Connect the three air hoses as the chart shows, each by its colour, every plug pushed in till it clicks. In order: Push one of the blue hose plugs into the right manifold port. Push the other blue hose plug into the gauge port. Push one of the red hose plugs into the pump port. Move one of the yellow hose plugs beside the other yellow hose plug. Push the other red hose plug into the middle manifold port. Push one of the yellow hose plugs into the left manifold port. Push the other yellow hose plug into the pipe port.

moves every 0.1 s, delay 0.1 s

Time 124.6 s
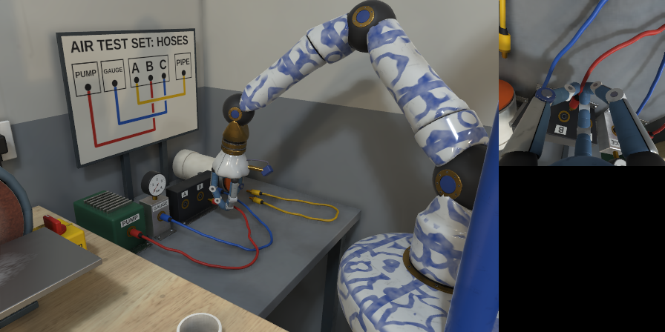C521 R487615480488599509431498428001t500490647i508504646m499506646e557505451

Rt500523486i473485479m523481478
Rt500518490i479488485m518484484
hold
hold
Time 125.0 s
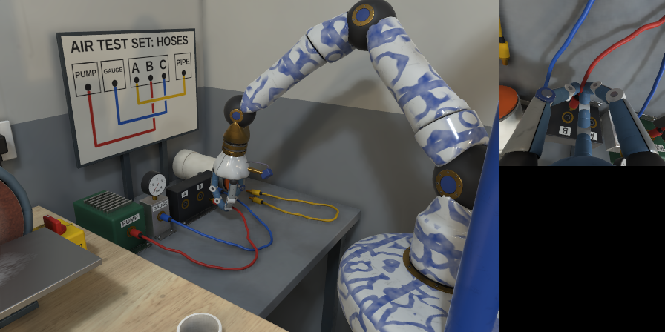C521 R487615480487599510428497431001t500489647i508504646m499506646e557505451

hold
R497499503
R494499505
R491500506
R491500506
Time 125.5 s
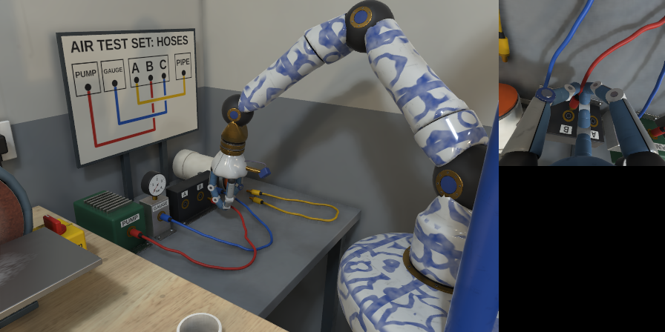C521 R485615481487599510428497431001t500489647i508504646m499506646e556506451

R491500506
R492499505
R494499505
R495500504
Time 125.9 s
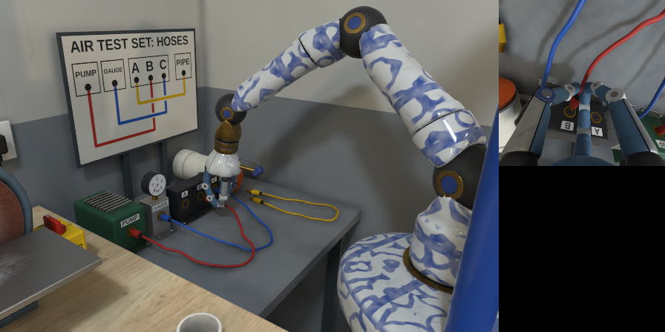C521 R481615484487599510428497431001t500489647i508504646m499506646e554509453

R495500503500500501500
R495499503501500502500
R496500503501500503500
R497500503502500503500
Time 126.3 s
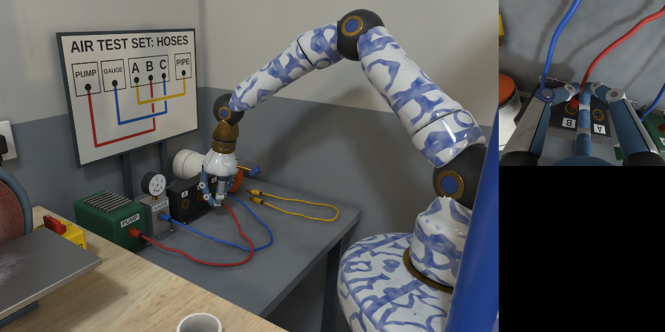C521 R480615485485598511428496431002t500489647i508504646m499506646e553510453

R496500503502500503500t500522487i475486480m522482479
R496499503502500502500t500525484i471484476m526480475
Rt500528481i468482471m529478470
Rt500531478i465480466m532476465
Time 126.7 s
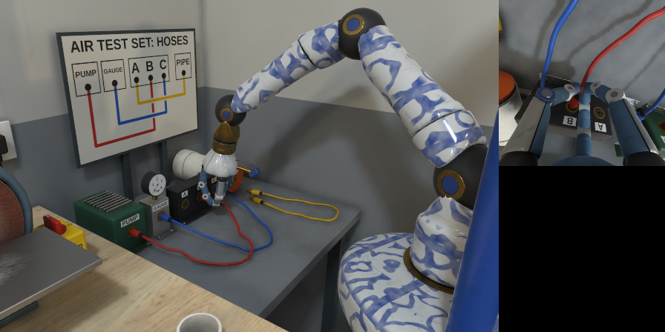C521 R479615486482598513428496431001t500490646i508504646m499506646e553509453

Rt500534475i462479461m534475459
Rt500535473i461478458m535474456
hold
Rm535474457
hold
R498501502
hold
R496501504
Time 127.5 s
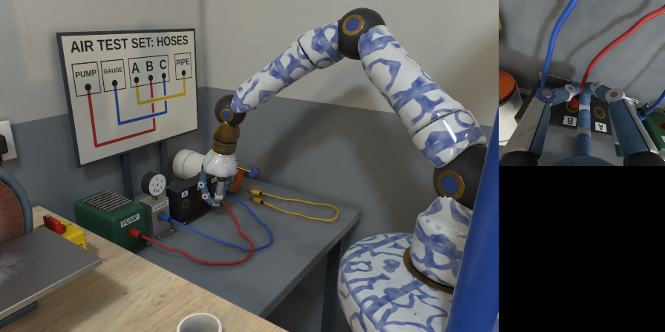C521 R479615486482598513428496431001t500490646i508504646m499506646e553509453

R493500506
R491500507
R489500508
R488500509
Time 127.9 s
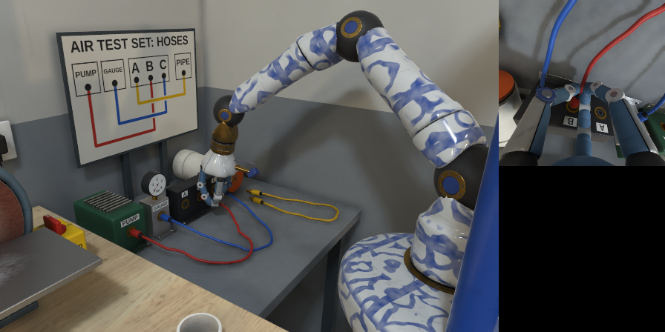C521 R478615486483598512428496431001t500490646i508504646m500506646e552511454

R490500508
Ri460480459m533475459
R493499506501500502500
R499499502m529476462
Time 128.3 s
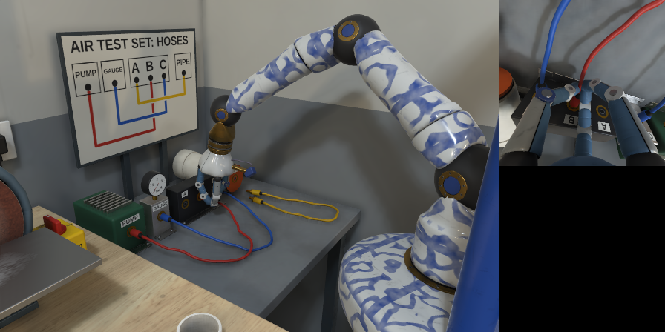C521 R476616487483598512427496431002t500490646i511499645m504505643e551512454

R503499499m529476463
R504499499
R504499499
R504499499
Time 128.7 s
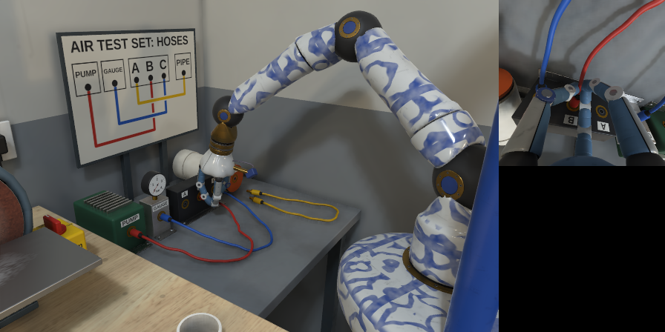C521 R477616487481597513428495431002t500490646i511499645m504504643e553510453

hold
hold
Rt500534474i459483461m529478464
Rt500525482i468488474m520484477
R503499498t500505495i489500493m498497496
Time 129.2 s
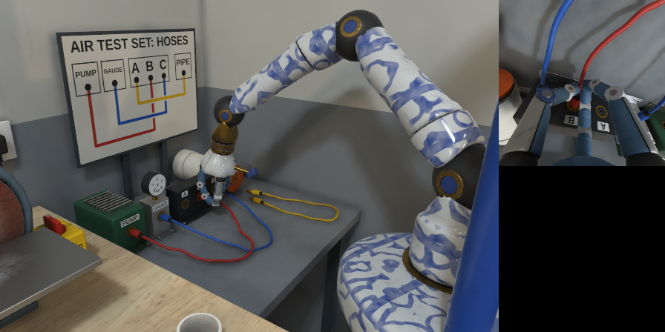C521 R477616487481597513428495431002t500490646i511499645m504505643e553510453

Rt500490500i506510501m481508504
Rt500487501i510510502m478509505
Rt500488501i512512503m481507505
Rt500495500i506506501m485504502
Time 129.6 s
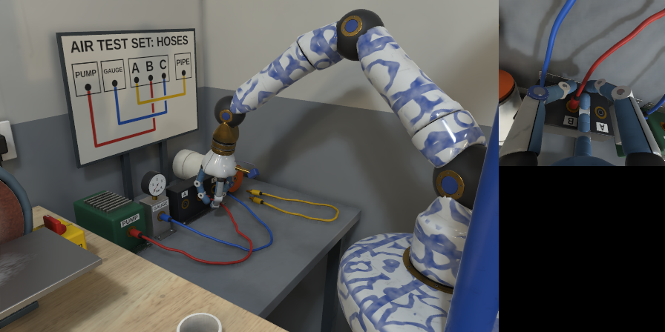C521 R478615486481597513428495431025t500478647i518509646m487513646e553510453

Rt500500499i501502500m489501501
Rt500502500m492498501
R501499500m494496500
R501498500m496496500
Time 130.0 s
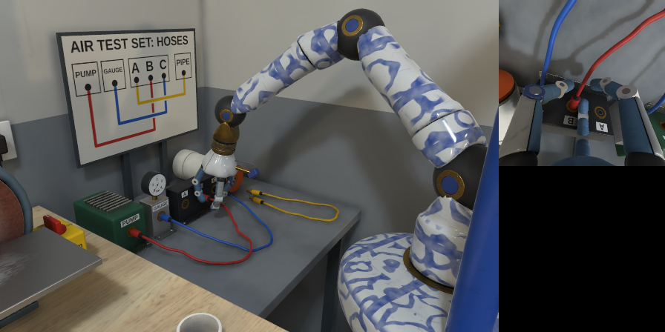C521 R478615486481597513428495431031t500478646i520511647m479515647e553510453

R502496500m497495500
R503494499m498495500
R506489497m500495500
R509483495m502495500
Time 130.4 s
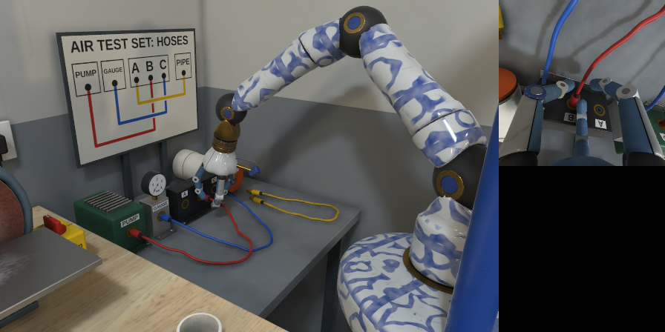C521 R479613486481597513428495431032t500478647i519511647m476513647e554508452

R515477496502500501500m503495499
R521475499504500502500m504500500
R531478510509500505500m503502500
R539485521513499507500m503502500
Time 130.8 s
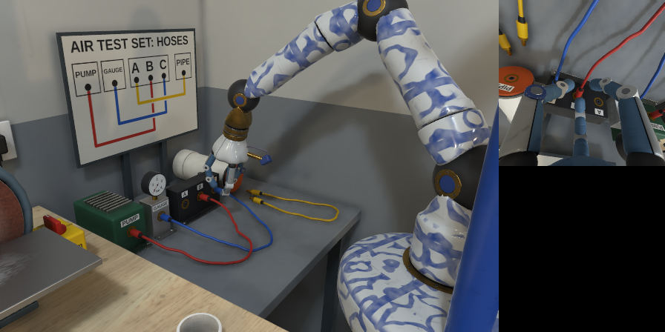C521 R488603487477595520428498431029t500478647i519511647m479510647e564497445

R542494530508498503500
R541501535500498496500
R536507537491499488500
R530510532484499484500
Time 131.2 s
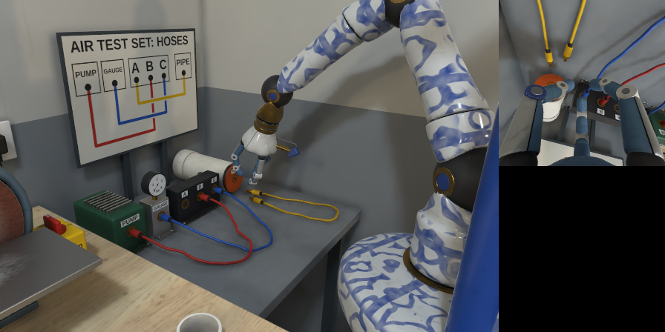C521 R504602499478595524430502429028t500478647i519511647m481511647e572494445

R521514523484499486500
R514516516489499490500
R507515507495499494500
R502512502
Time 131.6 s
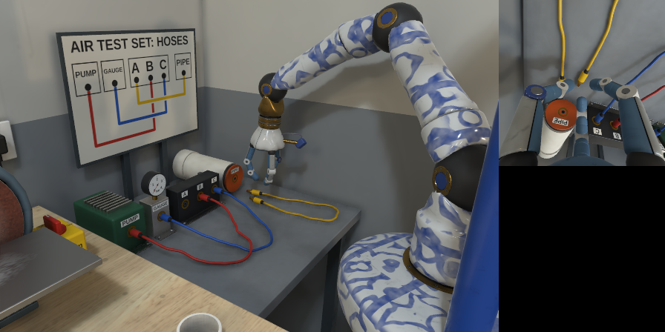C521 R513608507495600504431500428028t500478647i519511646m481510647e573507459

R500507500
hold
hold
hold
hold
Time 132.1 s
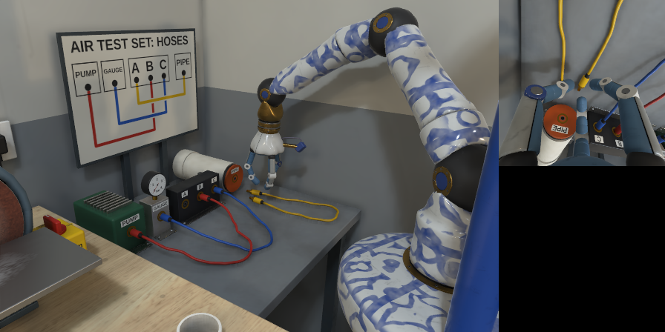C521 R513611507496600504431500428028t500478647i519511646m481510647e572509461

R500505496500499500500
R500512491500497501500
R501518488500496501500
R501522488500496501500
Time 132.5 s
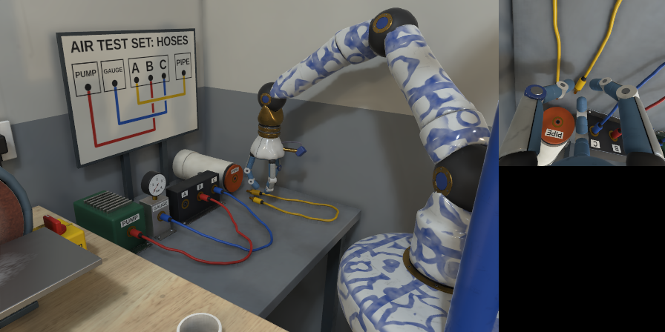C521 R513614504495600504433500426028t500478647i519511646m481510647e572509461

R500522492
R500519496500499500500t500503500i498499500m503499500
R500515498t500505500i496498500m505498500
R500510500t500505500i496498500m505497500
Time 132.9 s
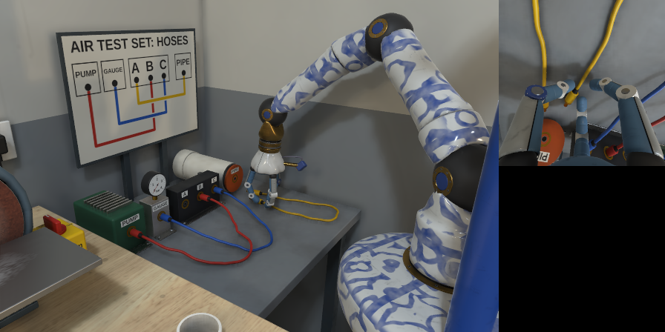C521 R513623501495600504436500424025t500480647i519511647m482510647e571511462

R500504500t500505500i496498500m505497500
Rt500505500i496498501m505497500
R500503500t500505500m505497500
Rt500506499i496497500m505497499
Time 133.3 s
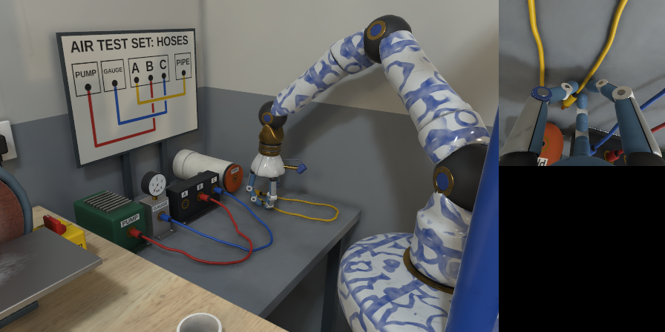C521 R513624501495600504435500424014t500486647i514508646m488507647e570512463

Rt500506499i496497500m505496499
Rt500506499i496497500m505496499
Rt500501499i495497500m506496499
R499503500m506495499
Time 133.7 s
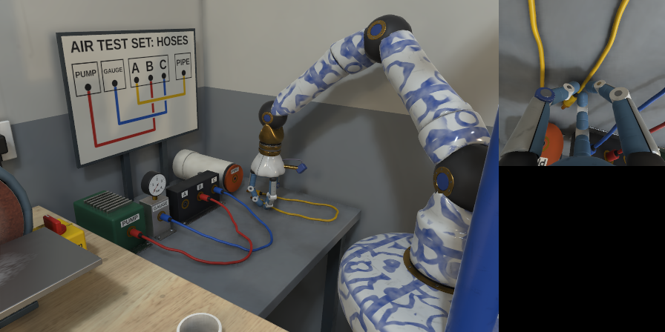C521 R513624501495600504435500424009t500487648i512507647m491506648e570512463

Ri494496499m507495498
R500503501i494497499m507495498
Ri494497499m507495498
Ri494497499
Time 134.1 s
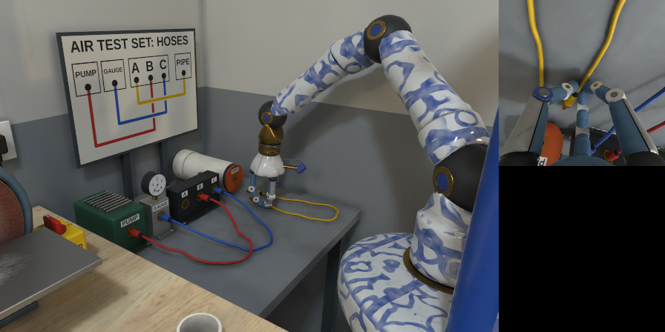C521 R513624501495600504436500424005t500485648i508505647m495505648e570512463

Ri494496499
Rt500503499i494496499
Rt500509496i490494494m511492493
R501503501t500523487i474485479m528483477
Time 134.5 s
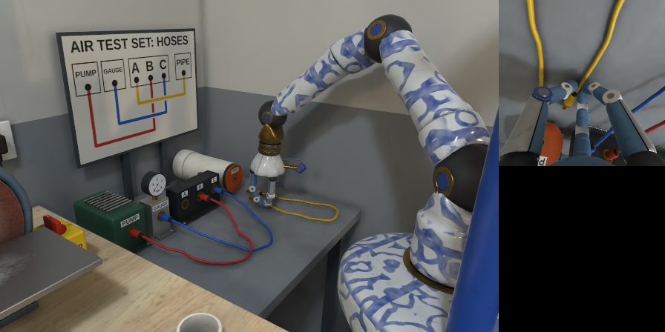C521 R513624501495600504436500424004t500484648i506503648m495504649e570512463

R501496501t500535476i462478460m540476457
R502487500t500537472i459477453m543475449e506494498
R502479492501499501500t500535475i460478457m541476454e510485491
R504475482502499502500t500529481i465481467m536479464e511477483
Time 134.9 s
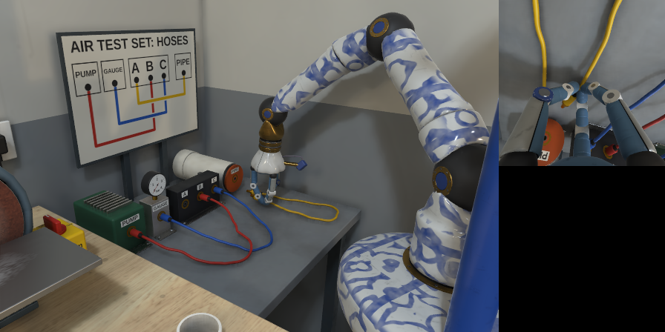C521 R514619500494600504436500423000t500487647i506502647m497502648e573509461

R506477469504499504500t500525485i469483473m532481471
R508482459505499505500t500529481i466481467m535480465
R510486450505498506500t500532478i463480462m538478459
R510489444506498506500t500535475i460478457m540476454
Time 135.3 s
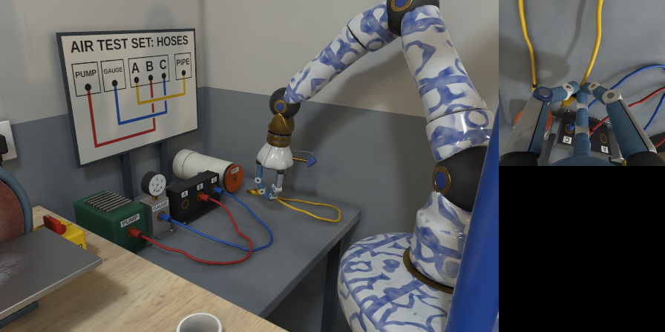C521 R516611484487598511437501422000t500486647i506502647m497502648e577495447

R504492441506498506500t500536474i459477454m541476451
R494493443504497505500
R474496460500496501500
R454500480497497497500
